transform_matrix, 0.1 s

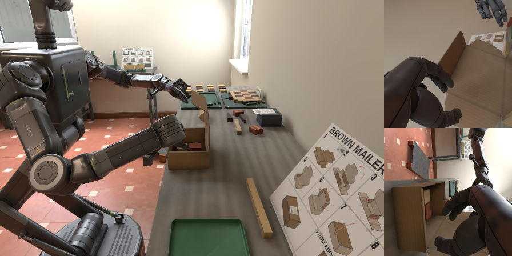R 506 -173 924, 49 54 -69, -61 77 18, 36, tips 15 21 124, 24 72 125, 6 72 125, -10 41 66, -21 39 60. L 509 171 986, 74 -39 -54, -6 77 -64, 36, tips 15 -21 124, 23 -72 126, 7 -72 126, -10 -41 66, -21 -40 59. Base. Camera 556 -932 1304, -2 92 -39, 100 1 -2
right matrix: -0.628 -0.607 0.486 0.506 -0.334 0.775 0.537 -0.173 -0.703 0.175 -0.690 0.924; gripper: 0.036; thumb: 0.015 0.021 0.124; index: 0.024 0.072 0.125; middle: 0.006 0.072 0.125; ring: -0.010 0.041 0.066; little: -0.021 0.039 0.060
left matrix: -0.667 -0.061 0.742 0.509 -0.506 0.768 -0.392 0.171 -0.546 -0.637 -0.544 0.986; gripper: 0.036; thumb: 0.015 -0.021 0.124; index: 0.023 -0.072 0.126; middle: 0.007 -0.072 0.126; ring: -0.010 -0.041 0.066; little: -0.021 -0.040 0.059
base: 0.000 0.000 0.000

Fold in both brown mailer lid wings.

right matrix: -0.539 -0.686 0.489 0.516 -0.367 0.714 0.596 -0.178 -0.758 0.142 -0.637 0.928; little: -0.021 0.039 0.059
left matrix: -0.678 0.112 0.726 0.517 -0.363 0.808 -0.464 0.176 -0.639 -0.578 -0.508 0.979; gripper: 0.037; little: -0.022 -0.040 0.059
